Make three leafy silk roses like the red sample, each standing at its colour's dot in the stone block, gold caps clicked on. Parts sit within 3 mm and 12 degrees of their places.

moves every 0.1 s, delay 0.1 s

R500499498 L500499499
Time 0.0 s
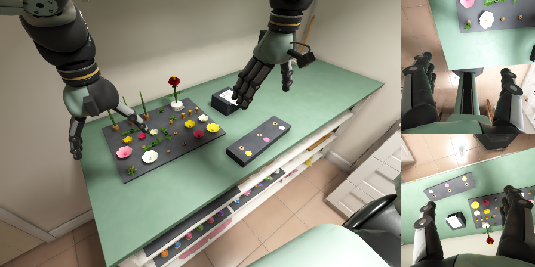C545 R538568352501600499409500459126t500425645i523574647m500574647r477574647e590491296 L445580324500600499591500541126t500576645i523426647m500426647r477426647e406496260 E476545

Ri500503499r500503499
Ri500511495r500511495
R499499499i500517491r500517491 L499500498
Ri500519489r500519489
Ri500516489r500516489
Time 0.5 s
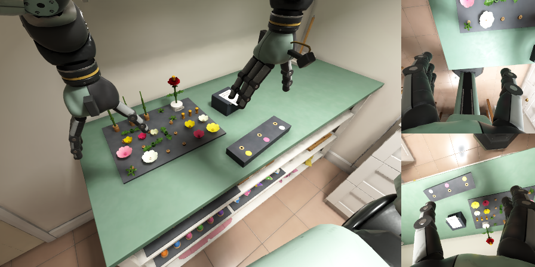C545 R538568352500600499409500459126t500425645i523586641m500574647r477586641e590491296 L445581324500600499591500541126t500576645i523426647m500426647r477426647e406496260 E476545

Ri500512491r500512491
Ri500508493r500508493
Ri500505496r500505496
hold
R500496498t500504500m500496500
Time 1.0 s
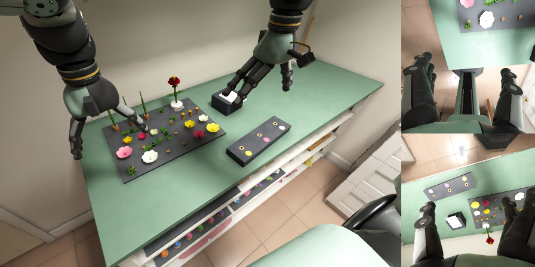C545 R538568352501600499409500459126t500424645i523602629m500574647r477602629e590491296 L445581324500600499591500541126t500576645i523426647m500426647r477426647e406496260 E476545

R500491498t500507500m500493500
R499491498t500510500m500491500
R499495499t500511500m500490500
R499498499t500509500m500490500
Rt500508499m500489499
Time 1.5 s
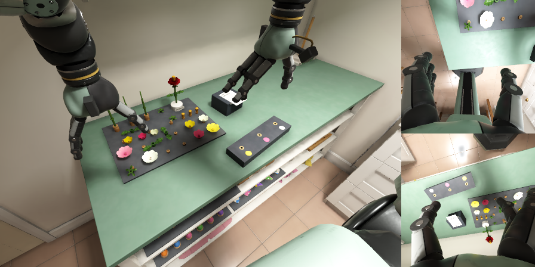C545 R538565352500600499409500459108t500436646i523603629m500561647r477603629e589490295 L445581324500600499591500541126t500576645i523426647m500426647r477426647e406496260 E476545

Rt500506499m500489499
Rt500506500m500489500
Rt500507500m500490500
R499498497t500508500m500489500
Rt500509500m500489500
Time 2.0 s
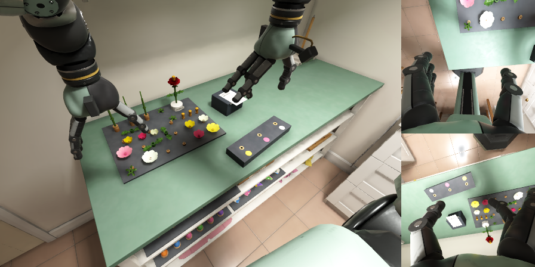C545 R538565352501600499409500459082t500445645i523603629m500545646r477603629e589490295 L445581324500600499591500541126t500576645i523426647m500426647r477426647e406496260 E476545

Rt500509500m500488500
Rt500509500m500488500
Rt500509500m500488500
Rt500508500m500488500
Rt500509500m500495500
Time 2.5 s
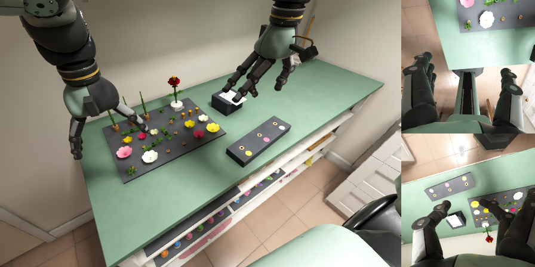C545 R538565351501600499409500459053t500457645i523603629m500528647r477603629e589490295 L445581324500600499591500541126t500576645i523426647m500426647r477426647e406496260 E476545

Rt500510500m500495500
R500495498t500511499e499496501 L499495499e500496501
R500487498t500512499e499488501 L499487499e500489501
R499479498t500503499m500496499e498481501 L500479498e501482501
R499474498t500510497i500496503m500483494r500496503e496478501 L500475498e502478500
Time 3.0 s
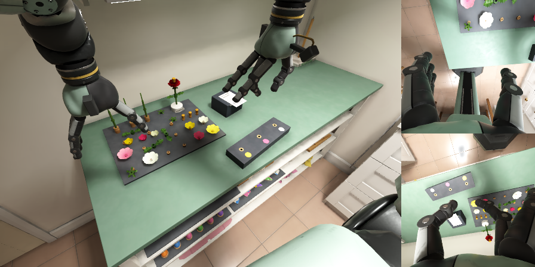C545 R538564351500600499409500459032t500471645i523603629m500521646r477603629e589490295 L445580324500600499591500541126t500576645i523426647m500426647r477426647e406497259 E476545

R499473499t500502500i500499500m500501500r500499500e496477500 L500473498e502477500
R500476499t500503501i500501499m500505502r500501499e497478501 L499477499e501479501
R500479499t500500501m500507502e498479502 L499479499e501480501
R500481499t500509498i500499501m500487495r500499501e499480502 L500481499e500481502
R500486499t500500501i500500501m500502500r500500501e501483504 L500486498e498484503
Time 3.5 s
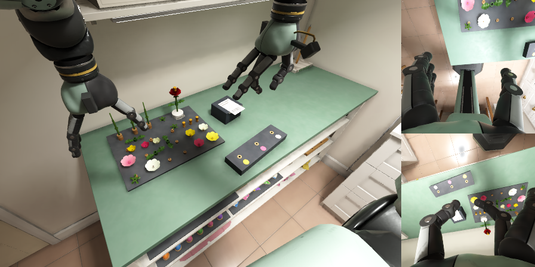C545 R538563351500600499409500459026t500475645i523603629m500519646r477603629e588490294 L445579325500600499591500542126t500576645i523426647m500426647r477426647e406496259 E476545

Rt500500501
Rt500499501
hold
R499498498
hold
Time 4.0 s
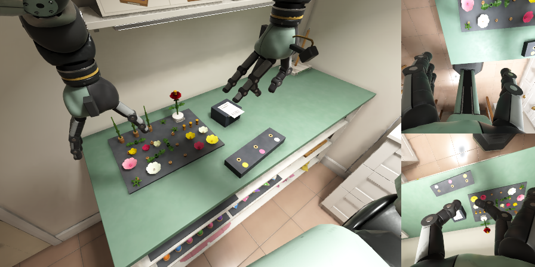C545 R538565351501600499409500459026t500477645i523602629m500521646r477602629e589490295 L445581324500600499591500541126t500576645i523426647m500426647r477426647e406496260 E476545

B500500501
B499499505
B498498511
B496497518
B495496525
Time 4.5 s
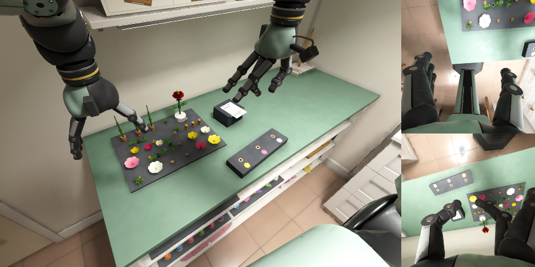C545 R538565351500600499409500459026t500477645i523602629m500521646r477602629e589490294 L445580324500600499591500541126t500576645i523426647m500426647r477426647e406496260 E476545

B494495533
B493494539
B491493545
B490492551
B489491557
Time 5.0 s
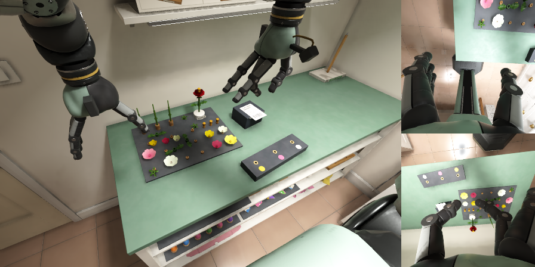C545 R538565351501600499409500459026t500477645i523602629m500521646r477602629e590490293 L445580324500600499591500541126t500576645i523426647m500426647r477426647e406496262 E476545

B489490561
B488489567
B487488571
B486488575
B486487577
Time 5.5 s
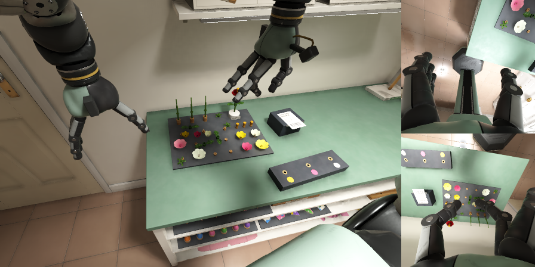C545 R538565351501600499409500459026t500477645i523602629m500521646r477602629e590490293 L445580324500600499591500541126t500576645i523426647m500426647r477426647e406496263 E476545

B485487580
B484486583
B485486583
B485486584
B484486585
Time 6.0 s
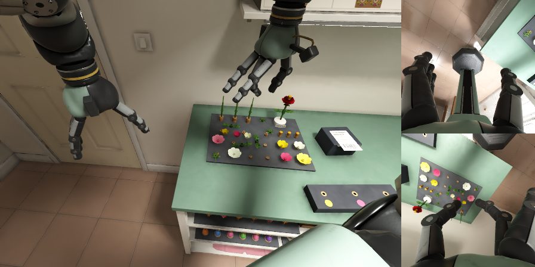C545 R538565351501600499409500459026t500477645i523602629m500521646r477602629e590490293 L445580324500600499591500541126t500576645i523426647m500426647r477426647e406496263 E476545

B484486584
B485486583
B485487582
B485487580
B486488575
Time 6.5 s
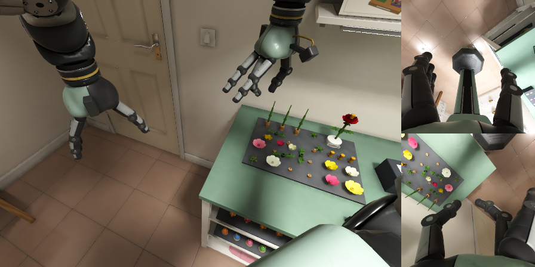C545 R538565351501600499409500459026t500477645i523602629m500521646r477602629e590490293 L445580324500600499591500541126t500576645i523426647m500426647r477426647e406496263 E476545

B487488572
B487488569
B488489563
B489490561
B490492554
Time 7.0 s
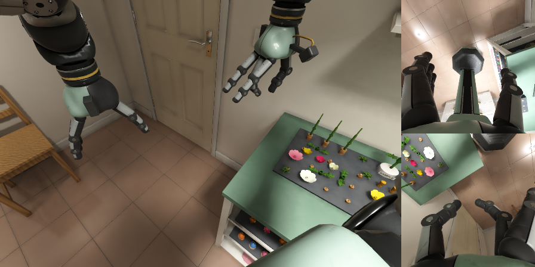C545 R538565351501600499409500459026t500477645i523602629m500521646r477602629e590490293 L445580324500600499591500541126t500576645i523426647m500426647r477426647e406496262 E476545

B491493548
B492494541
B493494536
B495495528
B496496522
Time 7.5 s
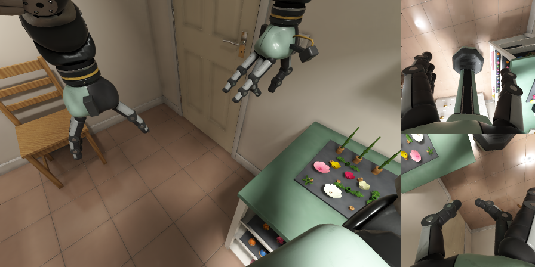C545 R538565351501600499409500459026t500477645i523602629m500521646r477602629e589490294 L445580324500600499591500541126t500576645i523426647m500426647r477426647e406496261 E476545

B497498515
B499499507
hold
hold
hold
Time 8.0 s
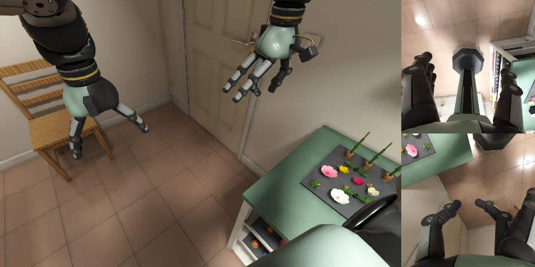C545 R538565351501600499409500459026t500477645i523602629m500521646r477602629e589490295 L445580324500600499591500541126t500576645i523426647m500426647r477426647e406496260 E476545

hold
hold
hold
hold
E497500
E482499
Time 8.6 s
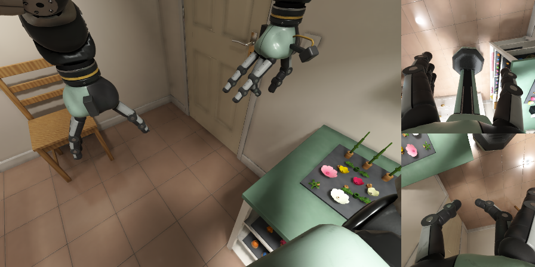C545 R538565351501600499409500459026t500477645i523602629m500521646r477602629e589490295 L445580324500600499591500542126t500576645i523426647m500426647r477426647e406496260 E476545

E454497
E420495
E389493
E368492
E358491
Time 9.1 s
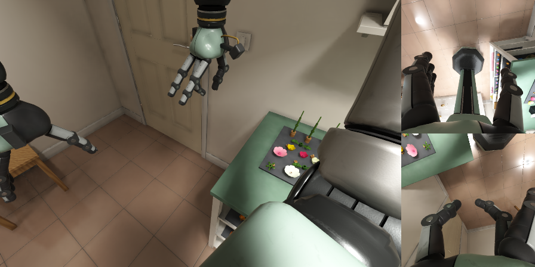C543 R493565358501600499429500430026t500477645i523602629m500521646r477602629e560490322 L416581300500600499571500570126t500576645i523426647m500426647r477426647e401496226 E456543

E361492
E377493
E406495
E443496
hold
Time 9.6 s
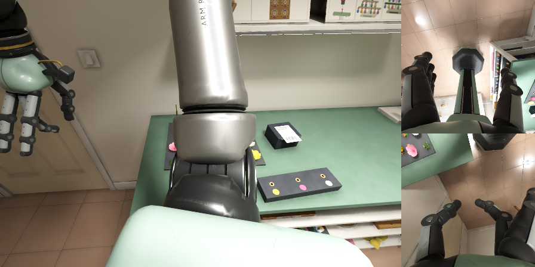C541 R415566328501600500487500401026t500477645i523602629m500521646r477602629e490491342 L389582235501600500513500599126t500576645i523426647m500426647r477426647e423497168 E418541

hold
hold
hold
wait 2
R507503507500498500500e505499500
R513508517500495499500e512499501
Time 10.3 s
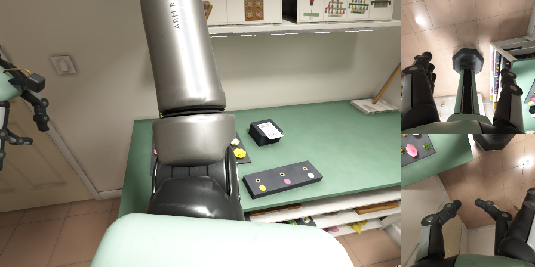C541 R409566323501600500493500400026t500477645i523602629m500521646r477602629e483491341 L389582229501600500507500600126t500576645i523426647m500426647r477426647e427497163 E414541

R521514528500491498500e516504508
R527520536500488498500e518509514
R529524540500484497500
R531525542501480496500e516503505
R531526543502477495500e514499500
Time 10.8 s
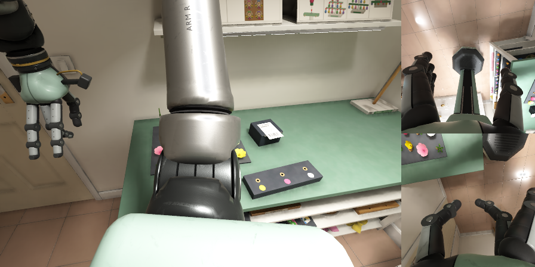C541 R420575339504600500512499401026t500477645i523602629m500521646r477602629e493494346 L389582229501600500507500600126t500576645i523426647m500426647r477426647e427497163 E414541

R532525544502475495500e510501502
R532525543502473494500
R532526544503471494500
R532526543504471495500e509509508
R532526543505470495500e512511509
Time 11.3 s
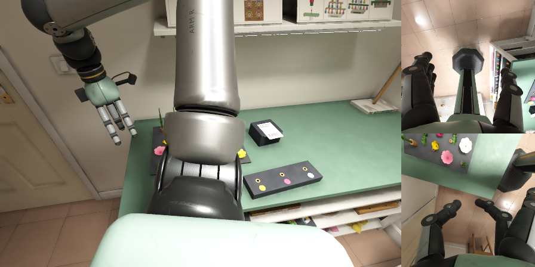C541 R435588361512599505552497415026t500477645i523602629m500521646r477602629e499496348 L389582228501600500507500600126t500576645i523426647m500426647r477426647e427497163 E414541

R533526544506468495500
R533525543507468496500
R533525543507469497500e520510507
R533525544507470497500e525517511
R532526544507471497500e526516508
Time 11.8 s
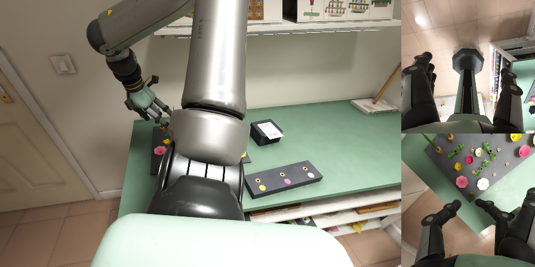C541 R454604387513597522592497461026t500477645i523602629m500521646r477602629e509501352 L389582228501600500507500600126t500576645i523426647m500426647r477426647e427497163 E414541

R533526544507472498500
R533525544507474499500
R532523543507476500500
R533524544506478500500
R533523544505481501500
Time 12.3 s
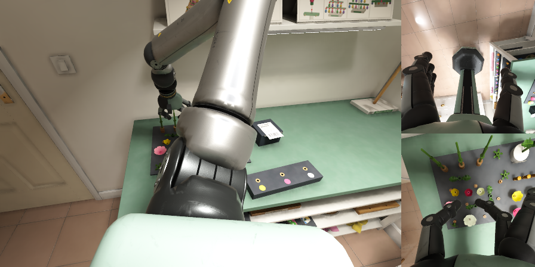C541 R470619411501594535599495511026t500477645i523602629m500521646r477602629e522507353 L389582228501600500507500600126t500576645i523426647m500426647r477426647e427497163 E414541

R531521541504485501500
R526517536504489501500
R519510527503494500500e496508507
R513504518
R507500509501499500500
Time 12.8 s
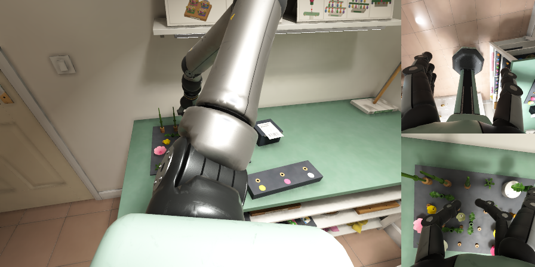C541 R484630431491592539594495535026t500477645i523602629m500521646r477602629e525513356 L388582228501600500507500600126t500576645i523426647m500426647r477426647e426497162 E414541

R503499503
R502499500
hold
hold
hold
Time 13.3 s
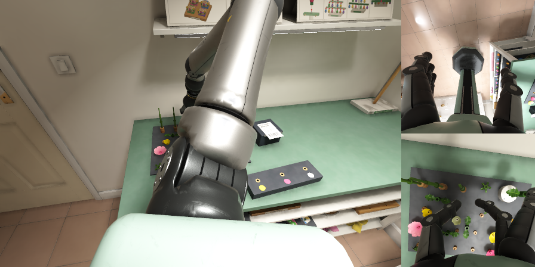C541 R486630434490591540593494535026t500477645i523602629m500521646r477602629e525514357 L389582228501600500507500600126t500576645i523426647m500426647r477426647e427497163 E414541

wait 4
R498502499
R496506499
R495509499500501501500
R494509501
R494506504
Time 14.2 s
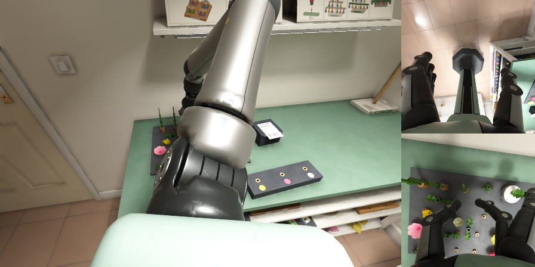C541 R484633434490591540594495535026t500477645i523602629m500521646r477602629e524516358 L389582228501600500507500600126t500576645i523426647m500426647r477426647e427497163 E414541

R495503506
R496500509
R496499510
R497499509
R499499507
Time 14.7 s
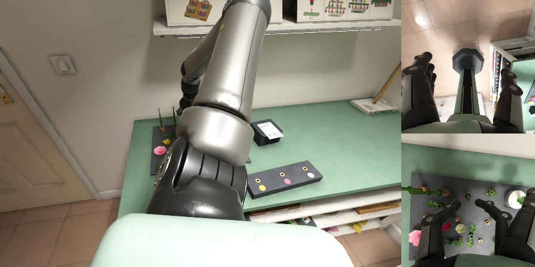C541 R481635438490591540594495534026t500477645i523602629m500521646r477602629e521519361 L389582228501600500507500600126t500576645i523426647m500426647r477426647e427497163 E414541

R500499503
R500498501t500502500m500499500
Rt500505500m500496500
hold
Rt500505500m500496500
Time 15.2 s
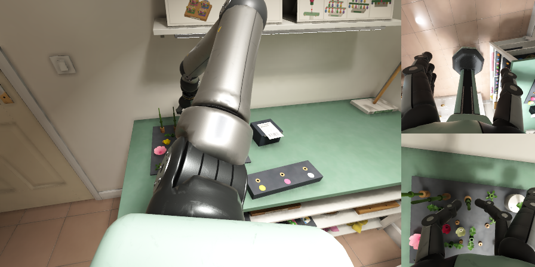C541 R480635441490591540594495534023t500479645i523602629m500520646r477602629e520520362 L389582228501600500507500600126t500576645i523426647m500426647r477426647e427497163 E414541

Rt500505500m500496500
Rt500505500m500496500
Rt500505500m500496500
Rt500505500m500496500
Rt500505500m500496500
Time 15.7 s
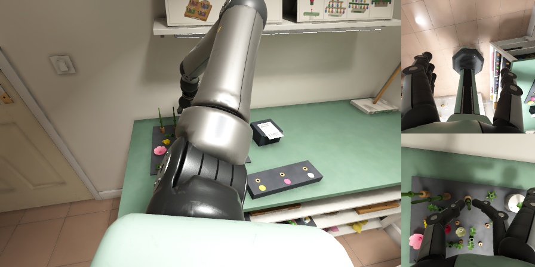C541 R480635441490591540594495534010t500486645i523602629m500514646r477602629e520520362 L389582228501600500507500600126t500576645i523426647m500426647r477426647e427497163 E414541

Rt500505500m500496500
Rt500502499m500498499
Rt500505497i500497503m500490496r500497503
Rt500510495i500494505m500483492r500494505
Rt500511494i500494505m500482491r500494505
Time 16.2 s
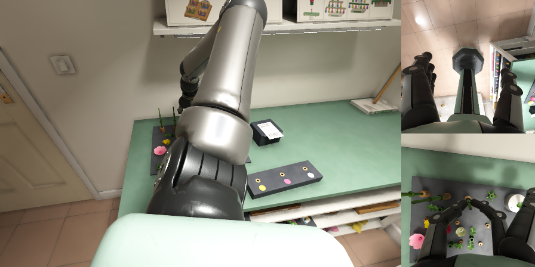C541 R480635441490591540594495534004t500490645i523602630m500512646r477602630e520520362 L389582228501600500507500600126t500576645i523426647m500426647r477426647e427497163 E414541

Rt500512495i500494505m500482492r500494505
Ri500494505r500494505
Ri500493505r500493505
hold
hold
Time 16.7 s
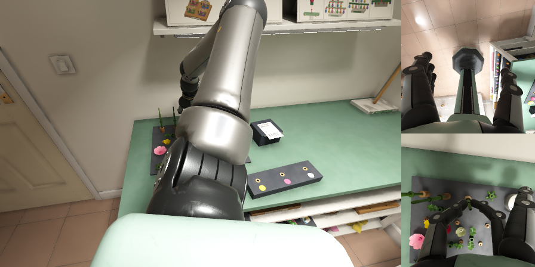C541 R480635441490591540594495534002t500491644i523592638m500511646r477592638e520520362 L389582228501600500507500600126t500576645i523426647m500426647r477426647e427497163 E414541

R501495499i500496502r500496502
R501490499i500496503r500496503
R501486499i500495503r500495503
R501483499
R501477499500501500500i500500499m500482491r500500499
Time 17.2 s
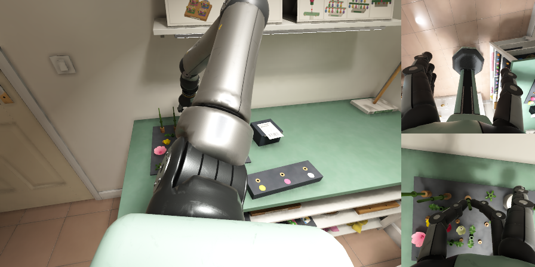C541 R480632441490591540594495534002t500491644i523586642m500511646r477586642e520519361 L389582228501600500507500600126t500576645i523426647m500426647r477426647e427497162 E414541

R501473496500505500500i500500499r500500499
R505471481500514500500i500498501r500498501
R508475463500524500500i500495503r500495503e508481484
R511484453500532500500
R512494451499535500500
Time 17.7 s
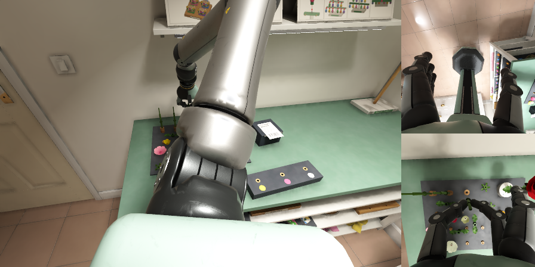C541 R482619433499591541599495515002t500491644i523582643m500511646r477582643e523509354 L389582228501600499507500600126t500576645i523426647m500426647r477426647e427497162 E414541

R513500453499537500500
R514501457499539500500
R516502461499539500500
R519502465499538500500
R522502467499538500500
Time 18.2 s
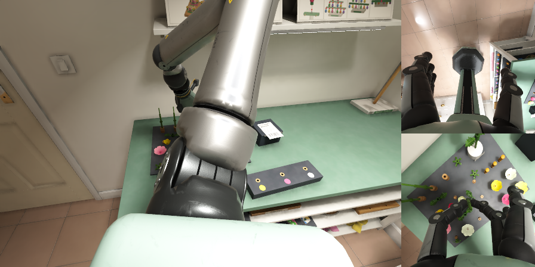C541 R490618410524591533586495450002t500491644i523579645m500511646r477579645e522506353 L389582228501600499507500600126t500576645i523426647m500426647r477426647e427497163 E414541

R523501470499537500500
R526502473499538500500
R528502475499538500500
R530503476500538500500e505501500
R530502477500537499500e503495496
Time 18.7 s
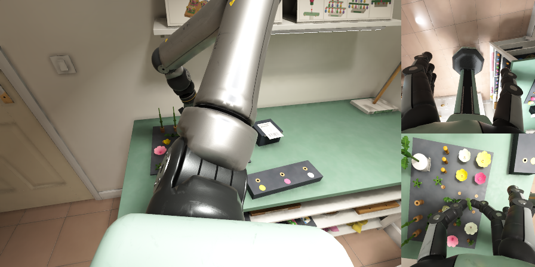C541 R503619394539592509532495405002t500491644i523579645m500511646r477579645e523508353 L389582228501600500507500600126t500576645i523426647m500426647r477426647e427497163 E414541

R531502476499537500500e508497494
R532502475499537500500
R535502474500538500500
R537503473500537500500
R541503470499537500500
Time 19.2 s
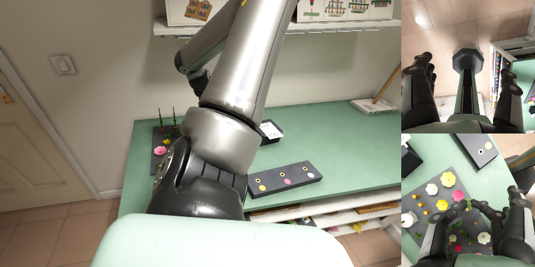C541 R518620382537591484470495405002t500491644i523579645m500511646r477579645e531507349 L389582228501600500507500600126t500576645i523426647m500426647r477426647e427497163 E414541

R540503469499535501500
R529502476500524500500
R517501485500512500500
R509501492500506500500
R508501493500504500500
